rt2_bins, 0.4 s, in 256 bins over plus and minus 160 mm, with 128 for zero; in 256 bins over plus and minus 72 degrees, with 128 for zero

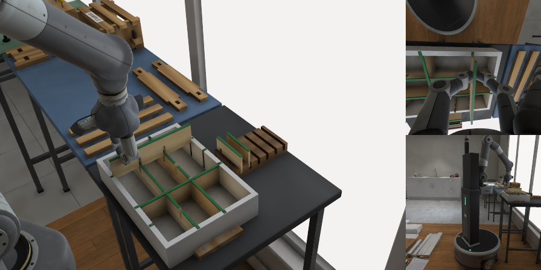R 422 -40 122, 8 11 -99, 53 84 13, 0, tips 0 -10 175, 30 126 156, 0 12 177, -30 126 156. Base. Camera -211 -563 800, 70 34 -62, 39 -92 -6

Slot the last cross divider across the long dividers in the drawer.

0 127 129 117 128 128 128 255 128 128 128 128 128 128 128 128 128 128 128 128 128 128 128
